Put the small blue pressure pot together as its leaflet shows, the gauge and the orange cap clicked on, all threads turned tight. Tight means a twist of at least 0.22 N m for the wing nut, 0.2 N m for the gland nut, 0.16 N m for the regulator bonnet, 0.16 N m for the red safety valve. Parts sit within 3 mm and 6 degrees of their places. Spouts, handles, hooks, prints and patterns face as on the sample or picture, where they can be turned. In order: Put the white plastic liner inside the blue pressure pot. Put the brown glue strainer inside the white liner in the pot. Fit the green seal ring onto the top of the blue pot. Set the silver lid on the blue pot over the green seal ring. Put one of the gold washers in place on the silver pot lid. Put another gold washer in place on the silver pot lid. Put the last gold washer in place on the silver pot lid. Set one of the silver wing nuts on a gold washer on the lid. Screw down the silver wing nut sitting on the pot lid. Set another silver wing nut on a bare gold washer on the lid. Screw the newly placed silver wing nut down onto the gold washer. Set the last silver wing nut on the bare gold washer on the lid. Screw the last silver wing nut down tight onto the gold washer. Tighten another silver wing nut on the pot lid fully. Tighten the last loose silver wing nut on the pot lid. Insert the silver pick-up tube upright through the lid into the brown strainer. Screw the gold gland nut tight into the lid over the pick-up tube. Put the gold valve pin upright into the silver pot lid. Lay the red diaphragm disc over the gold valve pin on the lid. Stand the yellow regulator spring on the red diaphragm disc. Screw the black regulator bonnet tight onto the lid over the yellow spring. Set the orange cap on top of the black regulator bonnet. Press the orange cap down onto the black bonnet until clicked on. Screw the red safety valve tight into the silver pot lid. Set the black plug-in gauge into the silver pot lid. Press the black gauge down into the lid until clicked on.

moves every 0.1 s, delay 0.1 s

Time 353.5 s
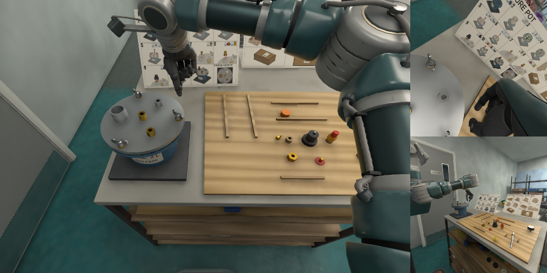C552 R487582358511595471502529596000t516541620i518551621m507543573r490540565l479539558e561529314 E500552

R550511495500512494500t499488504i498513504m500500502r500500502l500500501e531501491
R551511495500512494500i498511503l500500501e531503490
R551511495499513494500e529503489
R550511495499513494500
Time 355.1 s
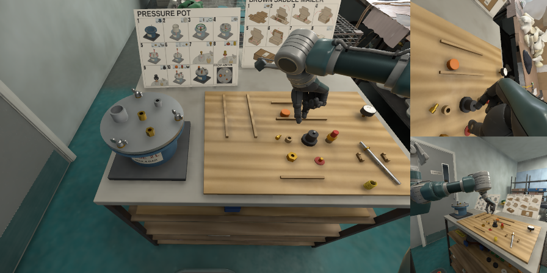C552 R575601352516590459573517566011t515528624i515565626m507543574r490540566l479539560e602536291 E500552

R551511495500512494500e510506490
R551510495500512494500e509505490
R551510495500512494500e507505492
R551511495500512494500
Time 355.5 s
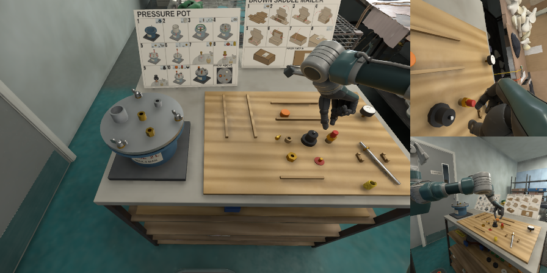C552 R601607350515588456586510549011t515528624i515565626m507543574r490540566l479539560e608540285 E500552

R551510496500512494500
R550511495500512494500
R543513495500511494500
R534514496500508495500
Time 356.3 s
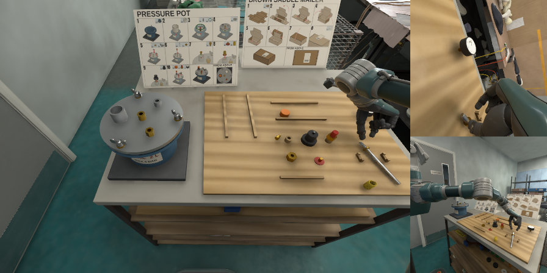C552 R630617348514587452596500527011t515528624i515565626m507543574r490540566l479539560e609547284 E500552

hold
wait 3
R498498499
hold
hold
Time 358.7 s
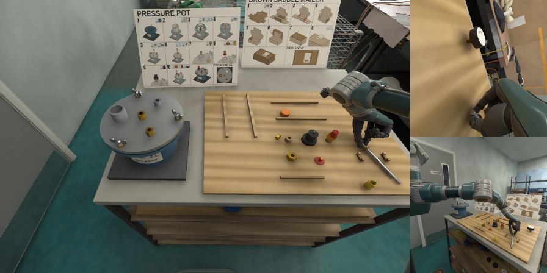C552 R630624345514586451596500527001t515534625i516556626m507543574r490540566l479539560e609548284 E500552

Rt501513496i502489496l501500497
Rm500500497r500500497
Rt501511496m500500497r500500497l501501498
Rm500500497l501500498
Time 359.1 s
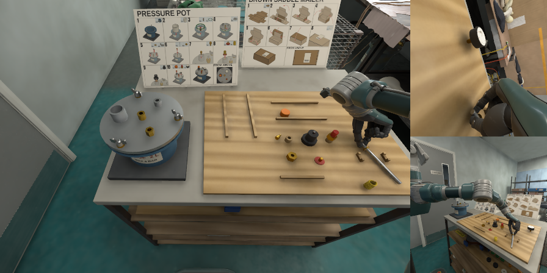C552 R630624345514586451596500527000t515536624i516556625m507544570r490540562l479539556e609548284 E500552

Rt501510497m500500497r500500497l500500498
Rm500500497r500500497l500500498
Rt501508498i501491497r500500498
Rt500503499i500497499m500500501r500500501l501500500
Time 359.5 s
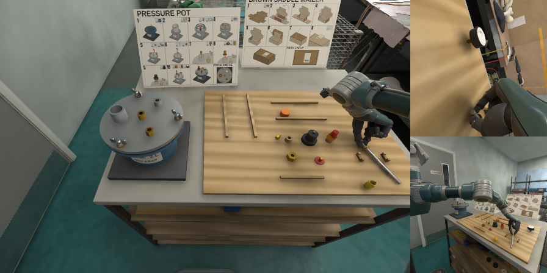C552 R630624345514586451596500527000t515536624i516556625m507544567r490540559l479540554e609548284 E500552

Rt500500499i500501500l501500501
Rt500499500i500502500
Rt500499500i500502500l500500501
Rt500498500i500502500
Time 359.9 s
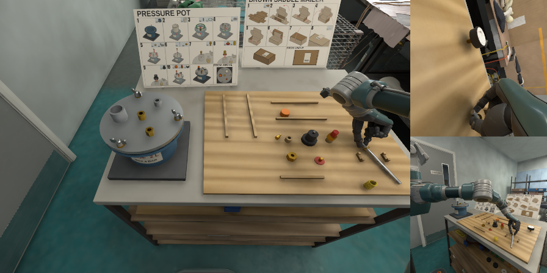C552 R630624345514586451596500527002t515534624i516558626m507544569r490540561l479540555e609548284 E500552

Rt500495500i499507500m500500501r500500501l500500501
Rt500494500i499507500m500500502r500500502l500500502
Rt500496500m500499503l500499503
Rm500499503r500500502
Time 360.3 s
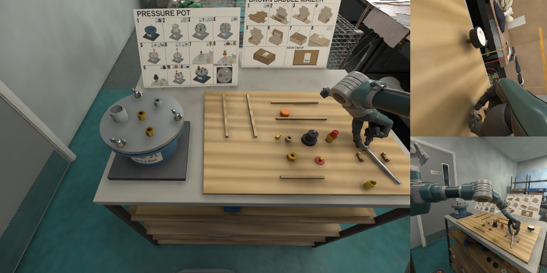C552 R630624345514586451596500527010t515529624i515564626m507543571r490540563l479539557e609548284 E500552

Rm500500502r500500502l500500502
Rm500500502r500500502l500500502
hold
Rm499500502r500500502
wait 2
R499500498
R498501498500498499500
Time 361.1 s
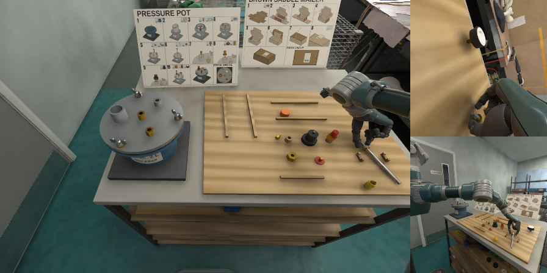C552 R630624345514586451596500527011t515528624i515565626m506543574r490540566l478539560e609548284 E500552

hold
hold
hold
Rt500504501i500494500
hold
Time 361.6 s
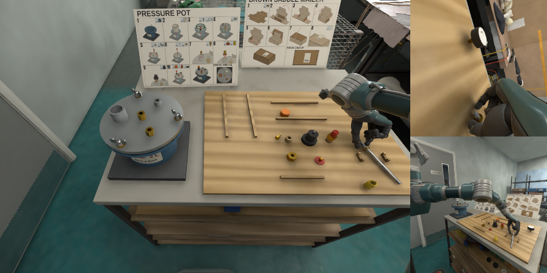C552 R630625345515586452596499528010t515529624i515564626m506543574r490540566l478539560e609548284 E500552

Rt500504500i500494500
Rt500506500i501494500
Rt500506500i501494500
Rt500505500i501493500
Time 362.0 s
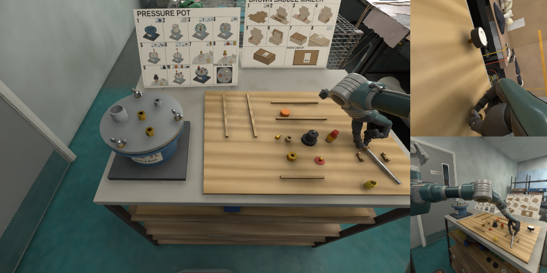C552 R630625345515586452596499528001t515534625i516558626m506543575r490540566l478539560e609548284 E500552

Rt500502499i500496499
Rt501506498i501492497m500500499r500501499l500500499
Rt501510497i502490496m501500497r500500497l501500497
Rt501507498i501494498
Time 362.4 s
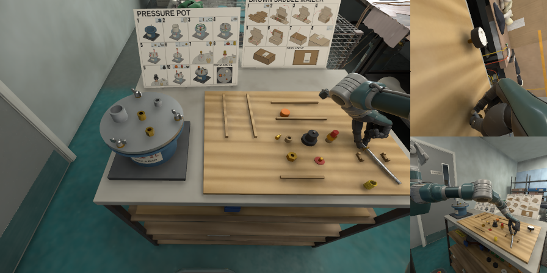C552 R630625345515586452596499528000t515535625i516556626m506543574r490540566l478539559e609548284 E500552

Rm500500497r500500497
Ri501494498m500500497r500500497l500501498
Rm500500497
hold
Rm500501498r499501498l500501499
R499496498
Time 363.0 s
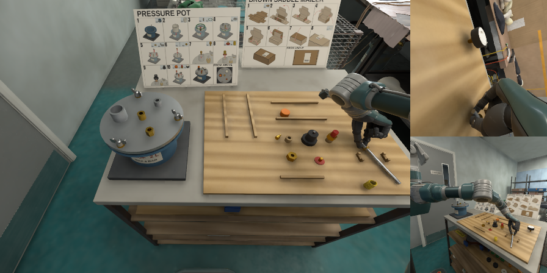C552 R630625345515586452596499528000t515536625i516556626m507543569r491540561l479540555e609548284 E500552

R499489497
R500480495502500501500
R501473494504500501500
R501471491507500502500
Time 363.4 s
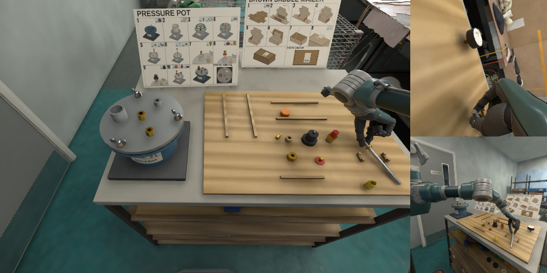C552 R630619344514587453596499528000t515536625i516556626m506544568r490541560l478541554e612545279 E500552

R501474489511500504500
R503477487514500505500
R503479486516500505500t501507498i501492498m500500499r500501499l500500499
R503479485517501505500t501508497i501491497m500500498
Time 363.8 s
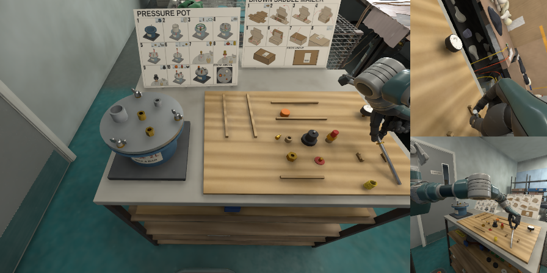C552 R631608340509595470596500528000t515536625i516556626m506544568r490541560l478541554e620544263 E500552

R503480484517501505500t501507498i501492498r500501498l500500498
R504482483517500504500t501506498i501494498
R504483482517500505500l501500500
R505484480517500505500r500500501
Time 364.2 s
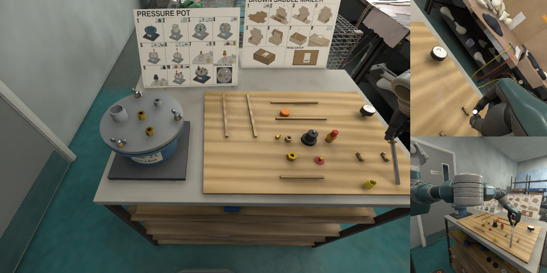C552 R633601335503600492596499528000t515535624i516556626m507544566r490542558l478541553e624547249 E500552

R505486479517500505500m500500501
R505487479517500505500
R505489479516500505500
R505491478516500505500e492524454
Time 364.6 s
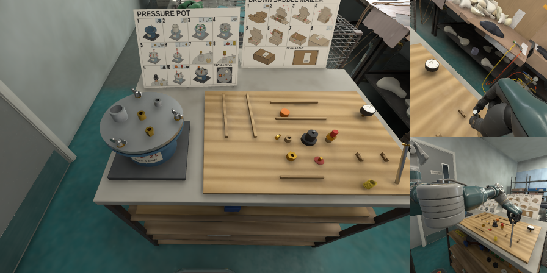C552 R635595328495598518596500528000t515535624i516556626m507544567r490542559l479541553e625554229 E500552

R505491478517500505500e488528456
R504489481514500504500
R503483485510500503500
R501480492506500502500
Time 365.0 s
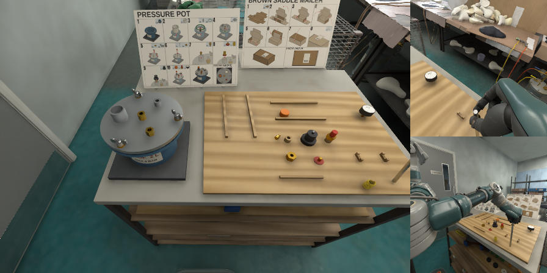C552 R637591320488591540596500528000t515536624i516556626m507544567r490542559l479541553e621565211 E500552

R499482497
R499488500t501507498i501493497
R499495500t500508498i501492497m500500499r500500499
Rt501510497i502491497m500500498r500501498l500500499
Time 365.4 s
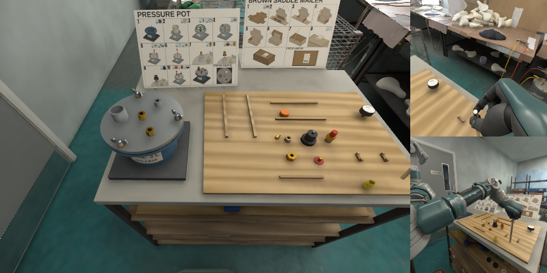C552 R638584318487588545596500528000t515536624i516556626m507544567r490542559l479541553e620566209 E500552

Rt501511497i502490497m500500497l500501498
Rt502512496i502488496r500501498
hold
Rm500501499
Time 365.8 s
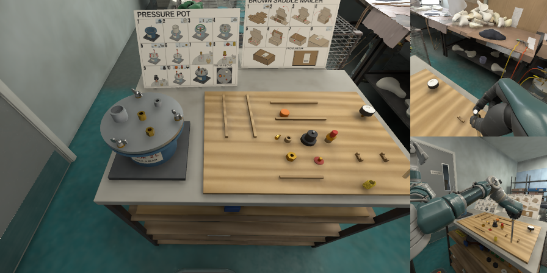C552 R638584318487588545596501528000t515536624i517556626m507545564r490543557l478542552e620566209 E500552

R499500500
hold
hold
R499499500
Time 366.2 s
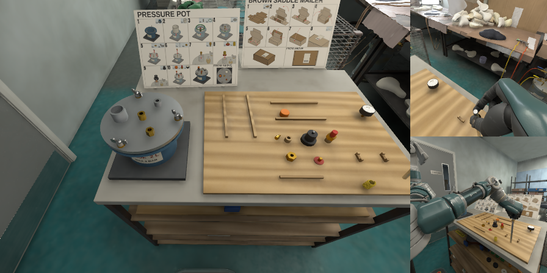C552 R638584318487589545596501528000t515536624i516556626m507545563r490543556l478542551e620566209 E500552

hold
Rt502514495i502485494
Rt502519493i503480492
Ri504480491
hold
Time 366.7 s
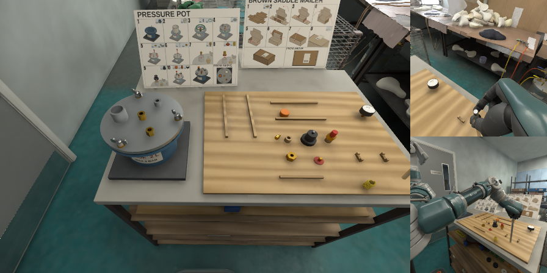C552 R638584318487589545596501528000t515537624i519555626m507545563r490543556l478542551e620566209 E500552

Rt505519493i501480491
hold
hold
Ri504481492l501499501
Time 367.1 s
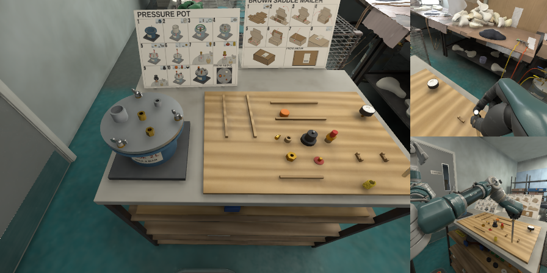C552 R638584318487589545596501528000t514537624i516555626m507545563r490543556l478542551e620566209 E500552

hold
Rt503520493l501499501
Rl501499501
hold
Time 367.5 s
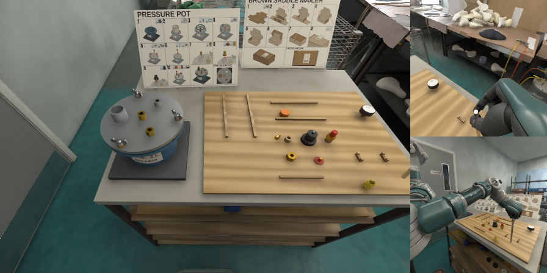C552 R638584318487589545596501528000t515537624i516555626m507545563r490543557l479541552e620566209 E500552

Ri504480491l501499501
hold
hold
hold
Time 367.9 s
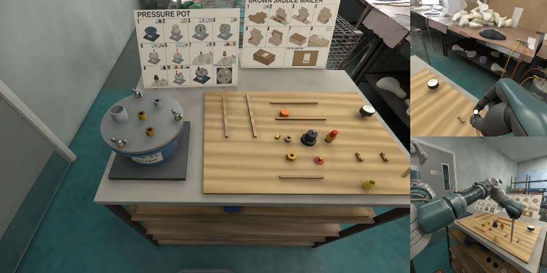C552 R638584318487589545596501528000t515537624i516555626m507545563r490543557l479540553e620566209 E500552

R497493500500499500500
R493487500500498500500
R483485502501495500500
R473486504501491501500e501501504
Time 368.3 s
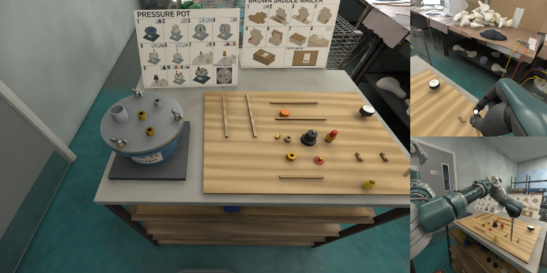C552 R637582319486589544596501529000t515537624i516555626m507545563r490543557l479540553e620566209 E500552

R462487505500487501500e501502505
R453487507500484501500e502500506
R449488508501483502500e502497509
R448488508501482502500e503496511
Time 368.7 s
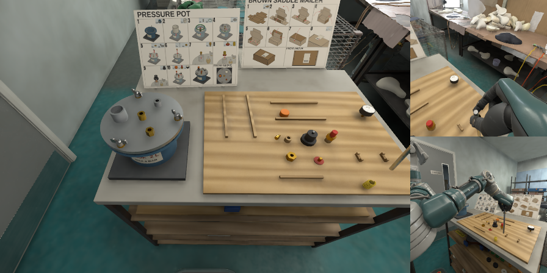C552 R621576321477588541589502546000t515537624i516555625m507545563r490543557l479540553e621566212 E500552

R447488508500482502500e505494512
R447488507500482502500e505492515
R447487508501482502500e505491517
R447487508501482502500
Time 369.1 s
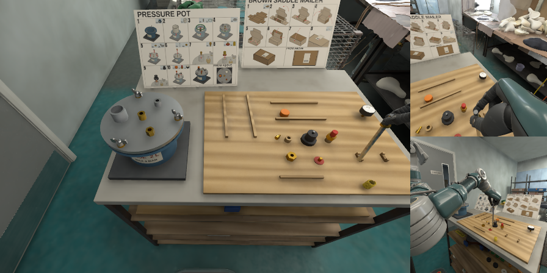C552 R595571324463587533571504570000t515537624i516555625m507545563r490543557l479540553e624561220 E500552

R447488508501482502500
R447488508501482502500
R448488508500482502500
R447488508500482502500
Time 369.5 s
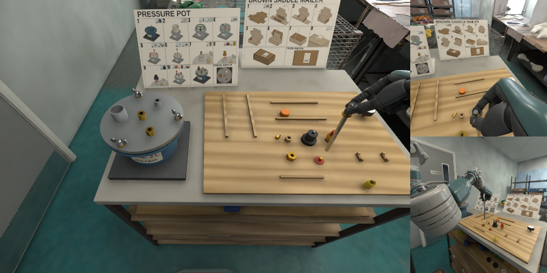C552 R575566327454586524553504585000t515537624i516555625m507545563r490543557l479540553e625556228 E500552

R447488508501482502500
R447487508501482502500
R447487508501482502500e495477534
R447487508501482502500e493475534
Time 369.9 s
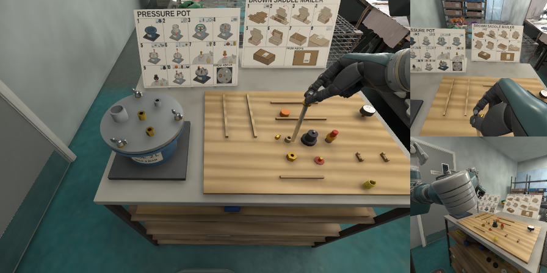C552 R552561330448585510528505596000t515537624i516555625m507545563r490543557l479540553e625546243 E500552

R447487507501483502500e489475536
R447488507500483502500e487477537
R446488508500482502500e483478539
R446488508501482502500e480480539
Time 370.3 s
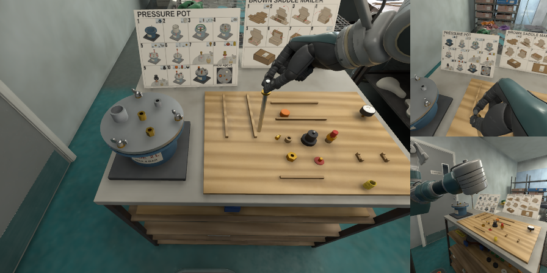C552 R529556333445583496501506600000t515537624i516555625m507545563r490543557l479539553e620534260 E500552

R446488508501483502500e477482539
R447488508501483503500
R446488508501482503500
R446488508501482502500
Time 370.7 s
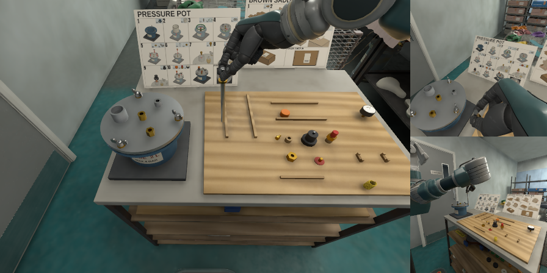C552 R506551336445582481474505596000t515537624i516555625m507545563r490543557l479539553e610526278 E500552

R446488507501483502500e463494539
R446488507501483502500e460496537
R446488507501483502500e456500536
R446489508501483502500e452504535
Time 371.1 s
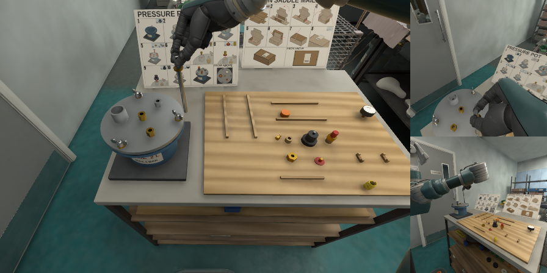C552 R483547339450580467449503586000t515537624i516555625m507545563r490543557l479539553e593523295 E500552

R449490508501483502500e450506531
R453494506500485502500
R465505503500489501500
R479515501501494501500
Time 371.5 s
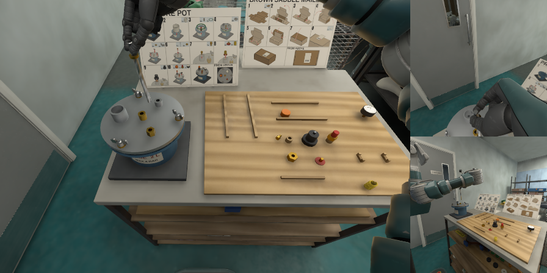C552 R459542342459579454427501569000t515537624i516555625m507545563r490543557l479539553e568526310 E500552

R492516500501498501500
R498512499
R499506499
hold
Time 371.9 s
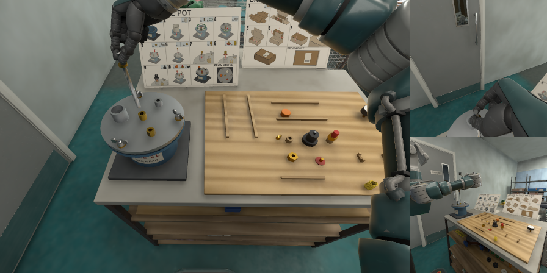C552 R456549342460579454425500566000t515537624i516555625m507545563r490543557l479539553e567529312 E500552

hold
R499500499
hold
hold
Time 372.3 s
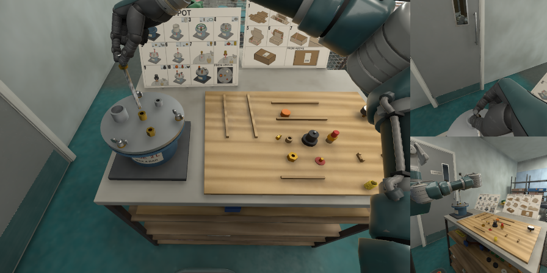C552 R456549342460579454425500566000t515537624i516555625m507545563r490543557l479539553e567529312 E500552

hold
hold
R499500498
hold
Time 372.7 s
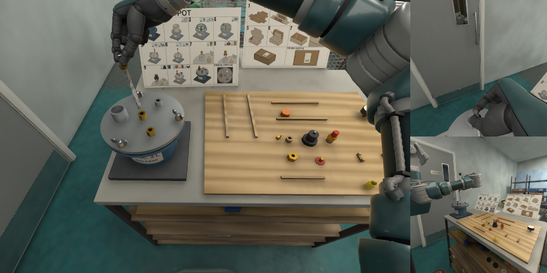C552 R456549342459579454425500566000t515537624i516555626m507545563r490543557l479539553e567529312 E500552

hold
hold
R499503498
R500507497
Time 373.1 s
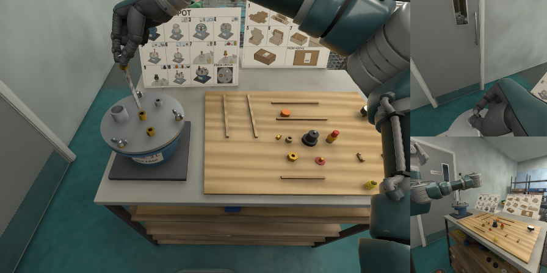C552 R456549342459579454425500566000t515537624i516555626m507545563r490543557l479539553e567529312 E500552

R500508496
R500507497
R499505498
R499504498
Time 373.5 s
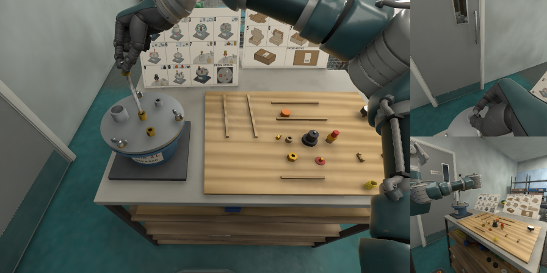C552 R457552341459579454425500566000t515537624i516555626m507545563r490543557l479539553e569531312 E500552

hold
hold
hold
R499504501499499500500
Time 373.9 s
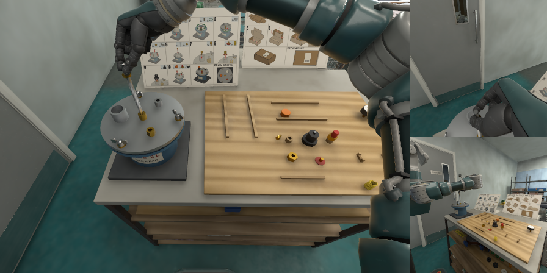C552 R457553341459579454425500566000t515537624i516555626m507545563r490543557l479539553e569531312 E500552

R499509503498499500500e498505502
R499515502497500500500
R499518501
R499523499
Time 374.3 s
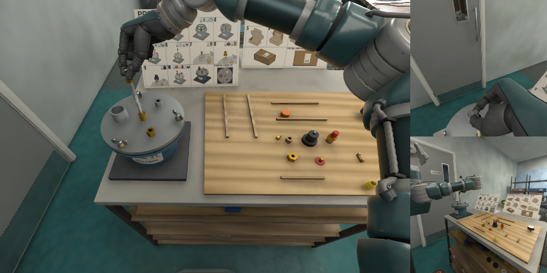C552 R457558342460577451424502565000t515537624i516555626m507545563r490543557l479539553e568533312 E500552

R499527499500500499500
R499530499
R499530499e502514501
R500529498e502514501
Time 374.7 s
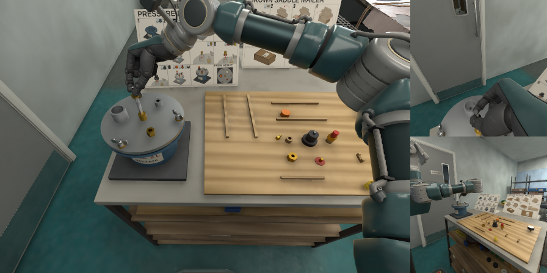C552 R457572342460577451424503565000t515537624i516555626m507545563r490543557l479539553e569541313 E500552

R500528498e501513501
R499523499
R499517499
R499511499
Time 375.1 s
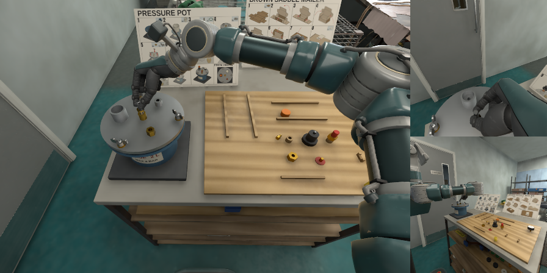C552 R457581342460577451424503565000t515537624i516555625m507545563r490543557l479539553e570545313 E500552

R500508498
hold
hold
R499501499t502515495i502485494l500499501
